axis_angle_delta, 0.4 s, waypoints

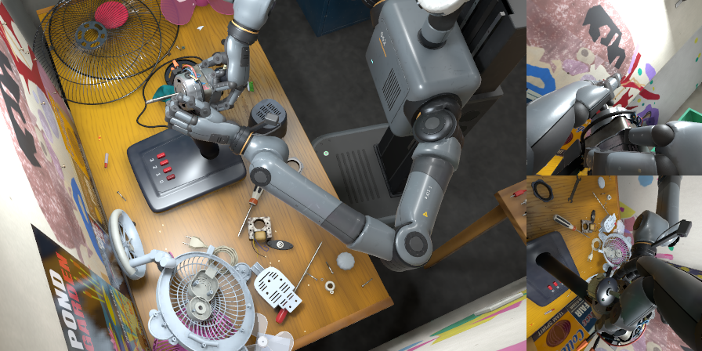R 590 33 389, 76 -10 -64, -18 92 -35, 73, tips 19 2 125, 28 90 125, 6 92 125, -14 43 57. L 635 56 412, 25 -97 3, -93 -25 -26, 0, tips 67 -95 79, 27 -81 104, 6 -85 111, -16 -77 105. Base. Camera 646 655 1384, -12 -36 -93, -98 22 4

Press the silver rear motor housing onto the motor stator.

right position: -0.4 -0.1 0.5; rotation: 0.62 -0.18 -0.76 0.2; gripper: 5.8; thumb: 0.3 5.3 -1.1; index: -0.2 -2.8 -0.3; middle: 0.0 -2.8 -0.6; ring: 0.0 0.0 0.0
left position: -0.4 -0.1 0.2; rotation: 0.32 -0.94 0.14 0.1; thumb: 0.0 0.0 0.0; index: 0.0 0.1 0.0; middle: 0.0 0.0 0.0; ring: -0.1 -0.1 0.0
base: 0.0 0.0 0.0
